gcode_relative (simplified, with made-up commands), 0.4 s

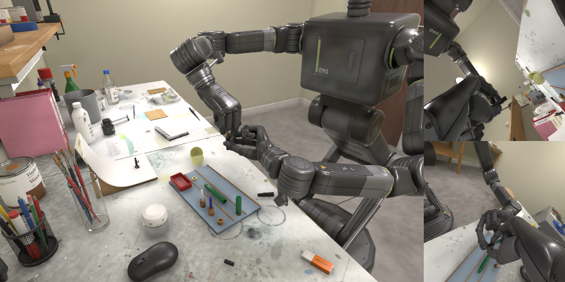R 510 -29 188, -5 -3 -100, -28 96 -1, 4, tips 15 33 124, 16 61 125, 6 44 74, -10 40 66, -21 39 60. L 505 -25 158, 50 -87 2, 86 50 -7, 6, tips 16 -35 124, 23 -57 125, 6 -56 125, -11 -43 56, -22 -42 51. Base. Camera 898 478 511, -48 -73 -48, -82 57 -4

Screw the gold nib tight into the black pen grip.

T1 G91 G1 X0.0 Y1.9 Z0.2 A1.6 B0.6 C28.1 S0.0
T1 M100 (thumb) 0.2 5.2 0.0
T1 M100 (index) 0.4 -4.5 0.0
T2 G91 G1 X0.2 Y1.2 Z-0.1 A0.0 B0.0 C0.0 S0.0
